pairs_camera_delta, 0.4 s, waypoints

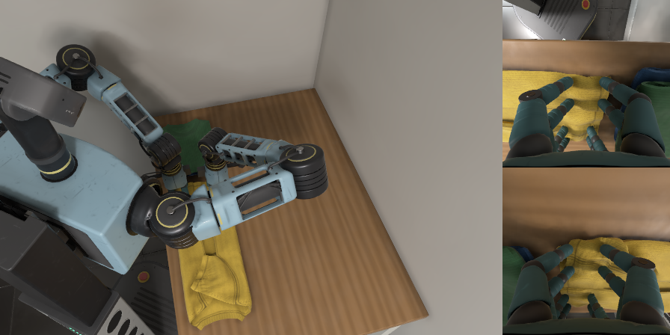R -107 67 1192, -5 59 81, 26 79 -56, 36, tips 19 -26 131, 19 27 130, -19 26 131, -19 -26 131. L -217 77 1185, 4 56 83, -26 -79 55, 36, tips 19 26 131, 19 -26 131, -19 -26 131, -19 26 131. Base. Camera 1033, 1 -57 -82

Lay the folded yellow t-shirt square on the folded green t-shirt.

R: position x=+0 y=+2 z=+3 rotation rx=+0.3 ry=-0.4 rz=+0.3 grip=-8 thumb thumb_x=+0 thumb_y=+9 thumb_z=+0 index index_x=+0 index_y=+1 index_z=+1 middle middle_x=+0 middle_y=-8 middle_z=+0 ring ring_x=+0 ring_y=+8 ring_z=+0 | L: position x=+0 y=+2 z=+3 rotation rx=-0.2 ry=+0.2 rz=+0.3 grip=-13 thumb thumb_x=+0 thumb_y=-8 thumb_z=+0 index index_x=+0 index_y=+6 index_z=+0 middle middle_x=+0 middle_y=+8 middle_z=+0 ring ring_x=+0 ring_y=-7 ring_z=+0 | base forward=+0 left=+0 turn_left=+0.0
